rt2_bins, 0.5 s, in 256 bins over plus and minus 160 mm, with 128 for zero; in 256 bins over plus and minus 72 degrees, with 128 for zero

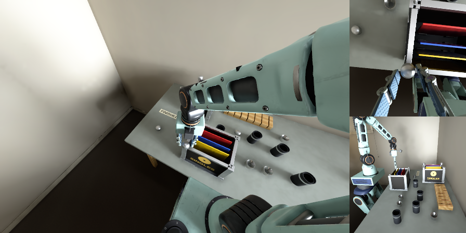R 219 235 204, 0 0 -100, 36 -93 0, 44. Base. Head 28 52. Camera -14 170 698, 54 29 -79, 47 -88 0

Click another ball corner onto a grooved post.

0 128 128 134 128 128 128 158 128 128 128 128 128
